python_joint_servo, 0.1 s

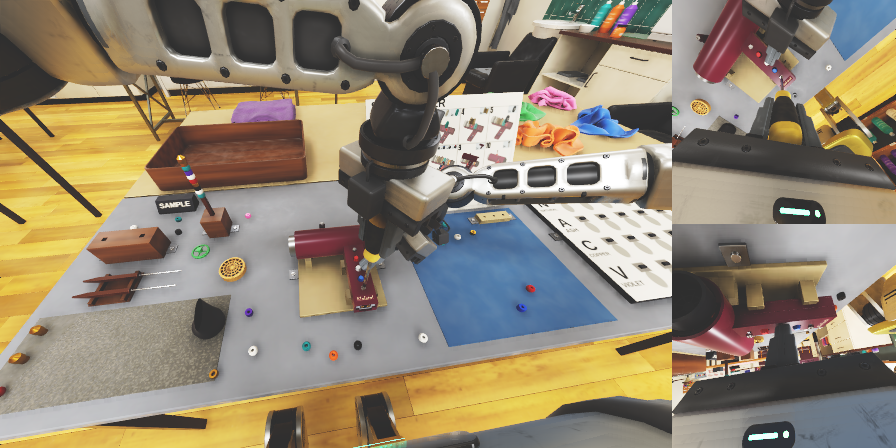R joints 93 56 -117 112 -49 44 103, 355 -106 74, -18 69 -70, -97 -25 0, 0. L joints 111 -1 -92 98 -69 85 40, 303 -91 216, 0 0 -100, -85 -52 0, 29. Torso joints 384. Base. Head -8 47. Camera 118 -11 455, 68 -9 -73, -13 -99 0
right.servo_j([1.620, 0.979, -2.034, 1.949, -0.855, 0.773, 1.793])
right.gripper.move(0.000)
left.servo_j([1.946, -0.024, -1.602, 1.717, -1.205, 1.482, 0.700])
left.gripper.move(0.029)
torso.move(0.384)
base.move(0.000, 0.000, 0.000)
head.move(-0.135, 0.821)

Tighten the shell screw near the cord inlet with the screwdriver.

right.servo_j([1.616, 0.973, -2.038, 1.944, -0.859, 0.771, 1.793])
left.servo_j([2.011, -0.039, -1.665, 1.693, -1.142, 1.419, 1.191])
left.gripper.move(0.020)
